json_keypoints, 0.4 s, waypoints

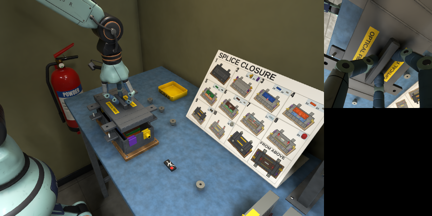R 350 -4 157, -1 1 -100, 100 -1 -1, 30, tips 0 -8 146, 25 17 147, -25 17 146. Base. Camera 121 -600 581, 46 66 -60, 81 -59 -2
{"arm": {"points": [350.7, -5.5, 277.3, 325.2, -3.8, 157.4, 374.7, -4.1, 157.1], "thumb": [0.0, -7.5, 146.1], "index": [24.9, 17.4, 146.9], "middle": [-25.3, 17.0, 146.2]}, "base": [0.0, 0.0, 0.000]}

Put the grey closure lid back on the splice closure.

{"arm": {"points": [350.5, -6.9, 267.9, 325.8, -6.0, 148.0, 374.5, -6.3, 147.8], "thumb": [0.0, 6.5, 138.5], "index": [29.4, 8.4, 146.4], "middle": [-29.1, 8.3, 145.6]}, "base": [-0.1, -0.1, 0.000]}
